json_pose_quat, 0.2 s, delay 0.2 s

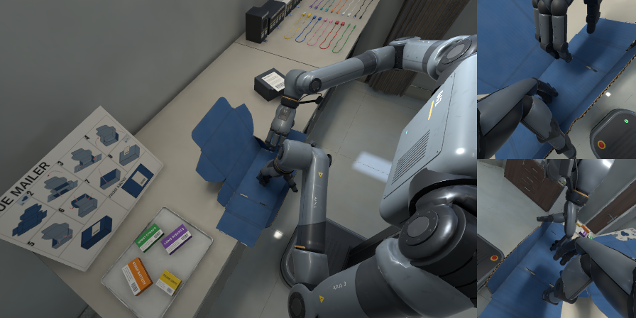R 429 -101 872, 0 7 -100, -4 100 7, 62, tips 17 7 124, 27 86 125, 6 86 125, -16 87 121. L 364 37 837, -36 6 -93, -92 15 37, 96, tips 17 14 121, 29 -101 124, 6 -97 125, -17 -92 121. Base. Camera 269 418 1565, 31 -45 -84, -85 -52 -4
{"right": {"position": [0.429, -0.101, 0.872], "rotation": [0.001, 0.018, -0.999, -0.036], "gripper": 0.062, "thumb": [0.017, 0.007, 0.124], "index": [0.027, 0.086, 0.125], "middle": [0.006, 0.086, 0.125], "ring": [-0.016, 0.087, 0.121]}, "left": {"position": [0.364, 0.037, 0.837], "rotation": [0.122, 0.636, -0.749, -0.142], "gripper": 0.096, "thumb": [0.017, 0.014, 0.121], "index": [0.029, -0.101, 0.124], "middle": [0.006, -0.097, 0.125], "ring": [-0.017, -0.092, 0.121]}, "base": [0.000, 0.000, 0.000]}

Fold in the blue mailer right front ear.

{"right": {"position": [0.371, -0.153, 0.898], "rotation": [-0.018, 0.023, -0.998, -0.049], "ring": [-0.016, 0.086, 0.121]}, "left": {"position": [0.359, 0.037, 0.824], "rotation": [0.135, 0.629, -0.748, -0.162], "gripper": 0.082, "thumb": [0.017, 0.008, 0.124], "index": [0.029, -0.098, 0.125]}}
